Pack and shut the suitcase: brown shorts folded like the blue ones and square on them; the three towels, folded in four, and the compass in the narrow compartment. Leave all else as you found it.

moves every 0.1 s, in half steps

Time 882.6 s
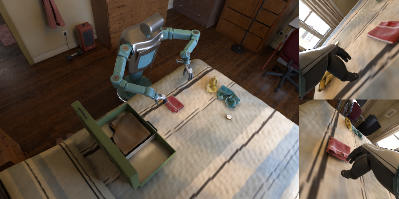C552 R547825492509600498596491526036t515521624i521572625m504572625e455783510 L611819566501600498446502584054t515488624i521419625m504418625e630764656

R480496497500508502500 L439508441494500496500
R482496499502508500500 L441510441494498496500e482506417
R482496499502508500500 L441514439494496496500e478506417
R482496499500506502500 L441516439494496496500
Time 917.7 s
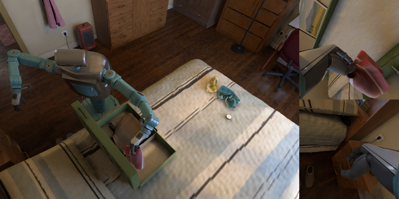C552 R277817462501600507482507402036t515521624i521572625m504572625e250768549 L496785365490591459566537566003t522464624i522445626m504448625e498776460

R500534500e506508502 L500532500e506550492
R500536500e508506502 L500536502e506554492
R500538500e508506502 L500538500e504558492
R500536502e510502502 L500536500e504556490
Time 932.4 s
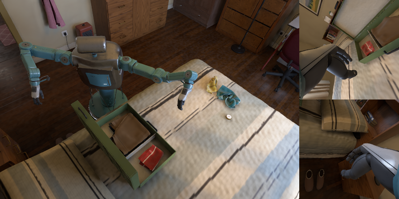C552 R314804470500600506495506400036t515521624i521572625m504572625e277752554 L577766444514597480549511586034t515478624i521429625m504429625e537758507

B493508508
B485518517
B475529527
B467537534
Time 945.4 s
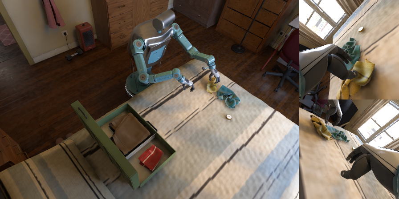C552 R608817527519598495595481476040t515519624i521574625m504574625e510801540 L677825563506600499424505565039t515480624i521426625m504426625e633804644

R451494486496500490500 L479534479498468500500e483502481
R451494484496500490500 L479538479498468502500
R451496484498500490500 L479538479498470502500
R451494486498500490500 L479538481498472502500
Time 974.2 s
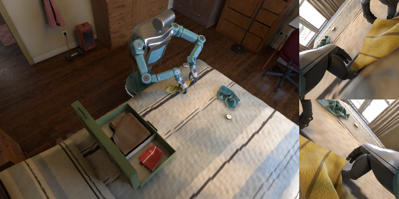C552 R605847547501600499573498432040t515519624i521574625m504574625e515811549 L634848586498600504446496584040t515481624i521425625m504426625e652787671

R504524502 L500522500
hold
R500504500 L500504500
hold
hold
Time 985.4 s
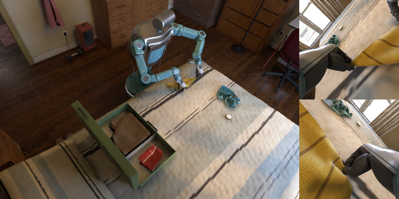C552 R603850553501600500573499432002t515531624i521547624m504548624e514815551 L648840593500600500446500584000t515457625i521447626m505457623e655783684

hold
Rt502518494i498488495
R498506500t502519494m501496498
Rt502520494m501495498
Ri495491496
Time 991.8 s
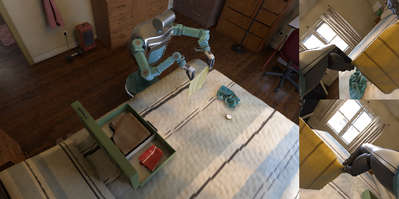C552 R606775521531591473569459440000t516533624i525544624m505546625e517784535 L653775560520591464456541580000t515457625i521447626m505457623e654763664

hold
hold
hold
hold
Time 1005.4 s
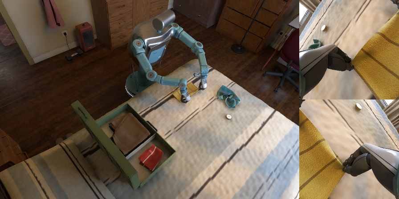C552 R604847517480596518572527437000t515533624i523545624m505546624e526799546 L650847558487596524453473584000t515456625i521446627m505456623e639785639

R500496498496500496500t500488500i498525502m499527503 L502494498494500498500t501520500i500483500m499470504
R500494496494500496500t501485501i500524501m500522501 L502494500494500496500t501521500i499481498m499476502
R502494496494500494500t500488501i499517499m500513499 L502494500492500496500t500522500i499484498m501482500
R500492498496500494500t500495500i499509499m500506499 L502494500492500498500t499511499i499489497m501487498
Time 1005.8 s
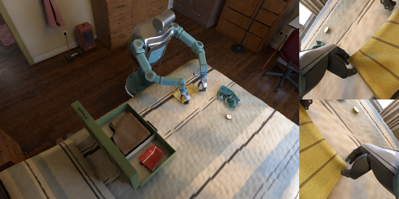C552 R604846516483597515573523436033t515522624i522569626m504570626e524800545 L651846558489597520452477585029t516474625i521429626m503431626e641785641

R500492498496500496500i499504500m500503500 L504492500494500498500t500504500m501490499
R500490496494500496500 L504490500494500498500m501493499
R500488496494500494500 L504488500494500496500t500499500i499501500m501497500
R498488496496500494500 L504488500494500496500i499503501m500499501e509490512
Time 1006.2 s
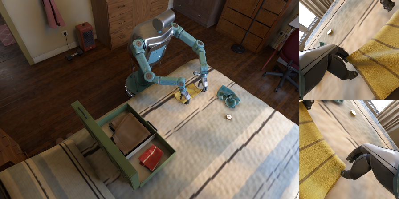C552 R604843515487599511574517435040t515519624i521575626m504574626e522801545 L652844557492599515452483586046t515481624i521419624m505420624e643785644

R498490496496500494500 L504488500494500498500i499505501m500501501
R498494498 L502492500496500498500i500506501m500502501
Li500506501m500502501
Li500506501m500501501
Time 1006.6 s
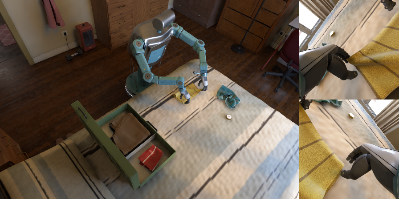C552 R604842515490599509575513435040t515519624i521575626m504574626e520801544 L652842557493599512452486586042t515480624i521423625m504423625e644784645

Li499505500m500501501
Li499504500
Li500503499m500501500
hold
R500498500500498500500 L500498500
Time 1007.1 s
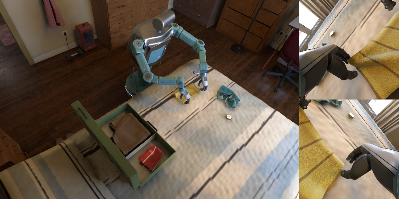C552 R604842515490599509575514435040t515519624i521575626m504574626e520801544 L652842557493599512452486586038t515480624i521427625m504426625e644784645

R498490502498496500500e494492492 L502488506498500500500
R494480504498492498500 L503476512
R492468508498486496500 L505462518496500498500
R490460507498482496500 L507454522494500498500i499500500
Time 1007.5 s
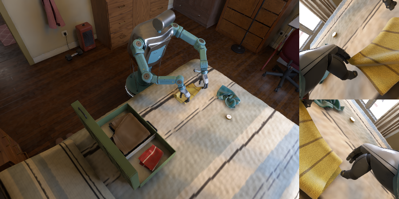C552 R602837516491599507580511440040t515519624i521575626m504574626e518800542 L653836560495599510452489587038t515480624i521428625m504426625e646782649

R488456507496482496500 L507448524494500498500
R488458509496482496500 L507450524496502498500
R490464507498486498500 L505458520496502498500i500499500
R492472506498490498500 L505468514i500499501m501499501
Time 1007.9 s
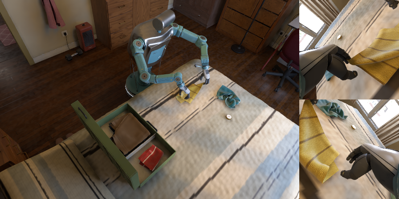C552 R600829517493600504586508450040t515519624i521575626m504574626e514798540 L654826565496600506452493588039t515480624i521427625m504426625e650778656

R496486504500494498500 L504482508
hold
hold
Lm500500499
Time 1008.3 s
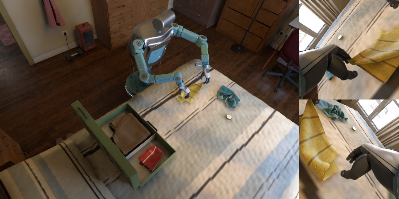C552 R600828518494600504587507451040t515519624i521575626m504574626e513798539 L655825565496600506452493588040t515480624i521426626m504425626e651778657

hold
Li500500499
hold
Lm500501500
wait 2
Li500499500
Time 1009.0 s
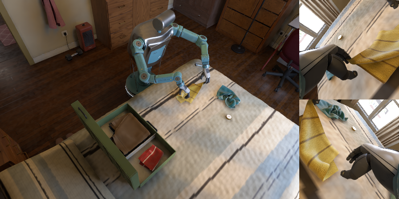C552 R600828518494600504587507451040t515519624i521575626m504574626e513798539 L655825565496600506452493588039t515480624i521426625m504426625e651778657

R504500500t500502500i500498500m500499500 Lt500496500i500504500m500504500
R510506500t500506499i500495499m500498499 L500500498m500505500
R518512503498502500500t500501500i500498500m500499500 L500502496t500496500i500504500m500505500
R526516503498504498500t500504499i500497499m500498499 L502502496t500496500i500504500m500505500
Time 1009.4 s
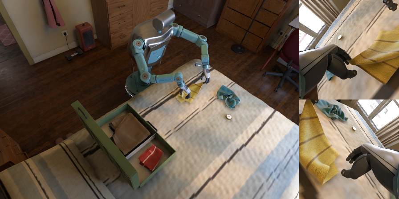C552 R603829518494600503587507451035t515522624i521571625m504573625e515798540 L655825565496600506452493588031t515476624i521431625m504430625e651778656

R532520504498506498500t500499500i500501500m500499500 L502502496i500504500m500505500
R534522504498506498500 L502502496t500497500i500504500m500505500
R534520504498506498500t500498501 L502502494t500497500i500504500m500505500
R532520504498504496500 L500502494t500496500i500504500m500505500
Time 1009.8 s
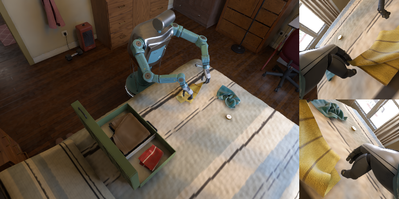C552 R610833519496600502585505447035t515522624i521572625m504572625e520799543 L655826564496600506452493588022t515473624i521436625m504436626e650778655

R532522506498504496500 L500502494t500496500i500504500m500506500
R532522504498506498500 L502502496500498498500t500496500i500504500m500506500
R534520506498506498500 L502502496t500496500i500504500m500506499
R534520506498506498500 L502502496t499496500i500504500m500506499
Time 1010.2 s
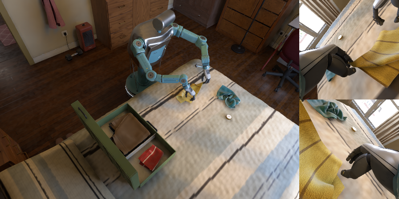C552 R617838520497600502583503444035t515521625i521572625m504572625e526799546 L656826563497600506451493587011t516468624i521441625m504443625e650778654

R530524503498504498500 L504502494t499496500i500504500m500506500
R526528503498504496500 L504504490t500496500i500504500
R522532503 L504504490t500496500i500504500m500505500
R516536503498502498500 L502504492t500496500i500504500m500506500
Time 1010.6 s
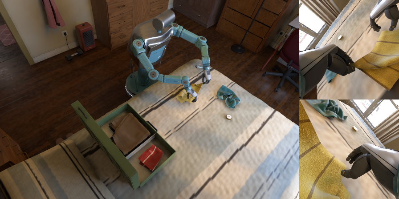C552 R622844520499600501581501442035t515521625i521572625m504572625e531800550 L656827561497600506451493587001t515464624i521446625m504449626e649778653

R510534500 L504504494t500495500i500505500
R504530500 L502504498t500495500i500505500
R502520500 L500502500t500494500i500506499
R500510500 Lt500492499i499506498
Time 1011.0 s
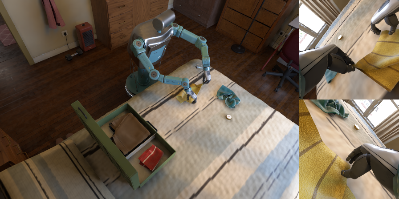C552 R623850520499600500581501441035t515521625i521572625m504572625e533801552 L657827561497600506451493587000t515462626i522448626m504453626e649779652

Li499504498
Lt501490496i498508497m500503498
Lt502484494i498513495m501505497
Lt503479491i498517493m501507496
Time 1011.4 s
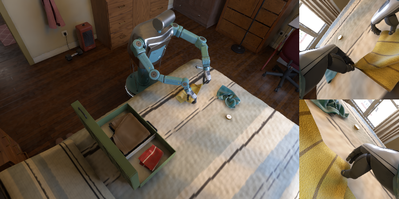C552 R623850520500600500581501441035t515522625i521572625m504572625e533801552 L657828561497600506451493587000t514460625i521448626m504456624e649779652

hold
Rt500502500 Lm500503498
Rt500506500i500496500m500496500
Li497515494
Rt500506500i500496500m500496500
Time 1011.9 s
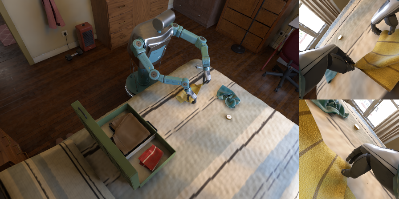C552 R623850520499600500581501441029t515525625i521569625m504569625e533801552 L657827561497600506451493587000t515459625i522449626m504457623e649779652

Rt500505500i500496500m500496500
R500504500t500505499i500496500m500496500
Rt500506499i500496500m500496500
R500504500i500496500m500496500
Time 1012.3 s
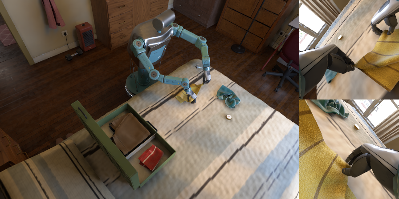C552 R623850520500600500581501441021t515529624i521565625m504564625e533801552 L657827561497600506451493587000t514460625i521449626m504457623e649779652

R500506500i500496500m500496500
Rt500504500i500495500m500496500
Rt500505500i500495500m500495500
Ri500495500m500495500
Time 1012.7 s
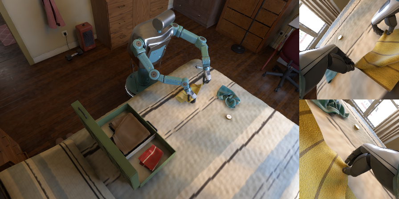C552 R623850520500600500581500441015t515530625i521560625m504560625e533801553 L657827561497600506451493587000t514460625i521449626m504457623e649779652

Rt500501500i500495500m500495500
Ri500495500m500495500
Ri500494500m500495500
Ri500494499m500495500
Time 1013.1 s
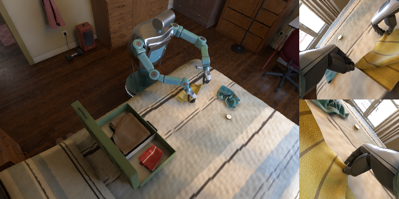C552 R623850520500600500581501441009t515530625i521555626m504554625e533801552 L657827561497600506451493587000t514460625i521449626m504457623e649779652

R500508500i500494499m500495500
Ri500495499m500495500
R500506500t501509498m500499499
Rt502517496i499492497m500497498
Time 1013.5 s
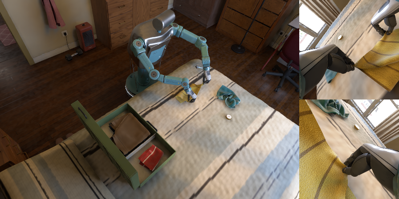C552 R623850520500600500581500441004t515530625i521549625m504549626e533801553 L657827561497600506451493587000t514460625i521449626m504457623e649779652

Rt502524493i499488495m500495497
hold
Rt502523493i498488495m501494497
R500508500m501494497
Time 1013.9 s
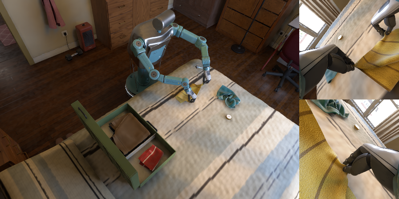C552 R623850520500600500581500441000t515534625i524548625m504548625e533801553 L657827561497600506451493587000t514460625i521449626m504457623e649779652

Rm501493497
Rt502522492i496488494
Ri496487494
R500506498
hold
Rt502522492
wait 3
R500508500
hold
R500506500
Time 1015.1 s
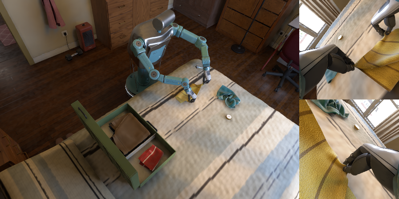C552 R623850520500600500581500441000t515534625i523549625m505548626e533801553 L657827561497600506451493587000t514460625i521449626m504457623e649779652

hold
hold
R492492500500502500500 L496502500
R484478501500504502500 L494502500e502494502
R480468501502504502500 L492502502
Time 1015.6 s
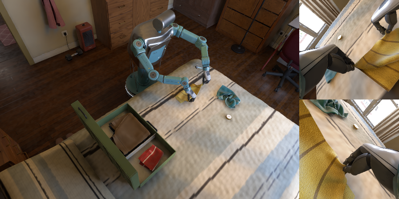C552 R621848521499600500580501440000t515534625i523549625m505548626e531802551 L656828561497600506451493587000t514460625i521449626m504457623e649778652

R480464501 L492498504
R480464501502504502500 L492500504500500502500
R482468501 L492502502
R490480500
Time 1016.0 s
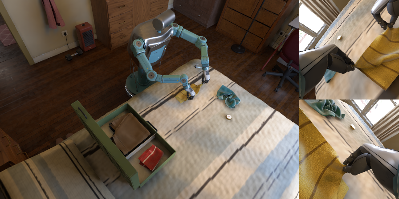C552 R617840521498600501579502438000t515534625i523548625m505548626e528801548 L654828561496600506451493587000t514460625i521449626m504457623e649778653

R496494500
L500500500
hold
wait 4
R494492504500502500500 L496498502
